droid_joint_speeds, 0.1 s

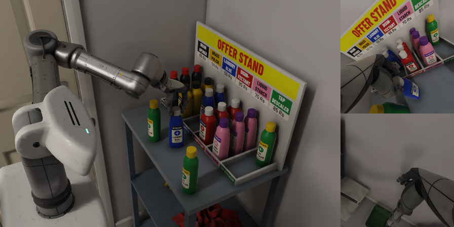R joints 15 127 16 103 120 -74 26, 488 -464 436, 0 0 -100, 100 0 0, 104, tips 9 -10 133, 25 112 135, 7 113 135, -11 113 131. L joints 104 106 -103 141 65 -63 75, 517 399 167, 0 0 -100, -98 -20 0, 23, tips 15 -31 134, 25 -70 135, 6 -71 135, -11 -44 67. Torso joints 652. Base. Camera 68 -439 826, 37 73 -58, 89 -45 0

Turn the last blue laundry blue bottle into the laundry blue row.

[0.01, -0.01, -0.01, 0.00, 0.00, -0.01, 0.00, 0.00, 0.000, 0.000, 0.000, 0.000, 0.000, 0.000, 0.000, 0.000, 0.000, 0.000, 0.000, 0.000, 0.07, 0.01, 0.08, -0.01, 0.15, -0.08, -0.07, 0.93, 0.000, 0.000, 0.000, 0.000, 0.000, 0.000, 0.000, 0.000, 0.000, 0.000, 0.000, -0.016, 0.000, 0.000, 0.000, 0.00]
